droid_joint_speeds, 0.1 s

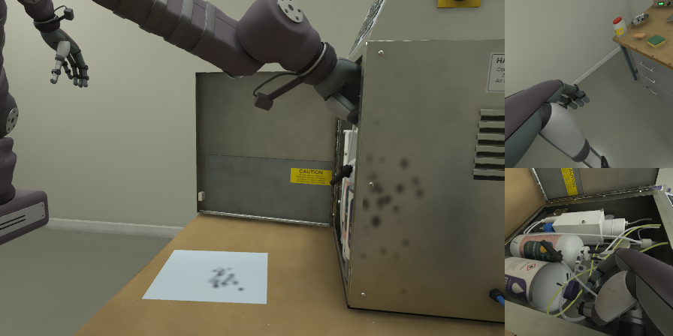R joints -22 -42 -83 104 -88 14 -23, 81 -897 255, -19 -70 -69, 97 -26 0, 2, tips 15 28 140, 15 55 140, 7 35 80, -9 32 71, -22 32 63. L joints -27 18 18 94 129 -63 -121, 482 -79 369, 0 0 -100, -100 0 0, 114, tips 15 24 137, 21 -109 141, 4 -109 141, -13 -110 136, -28 -111 118. Torso joints 519. Camera -512 -779 309, 97 15 -17, 16 -99 2

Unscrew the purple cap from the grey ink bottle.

[-0.17, 0.24, -0.17, -0.03, -0.53, 0.41, 1.23, 0.97, 0.000, 0.000, 0.000, 0.000, 0.000, 0.000, 0.000, 0.000, 0.000, 0.000, -0.001, -0.009, 0.000, 0.000, 0.000, 0.00, 0.00, 0.00, 0.00, 0.00, 0.00, 0.00, 0.00, 0.000, 0.000, 0.000, 0.000, 0.000, 0.000, 0.000, 0.000, 0.000, 0.000, 0.000, 0.000, 0.000, 0.000, 0.000, -0.001]
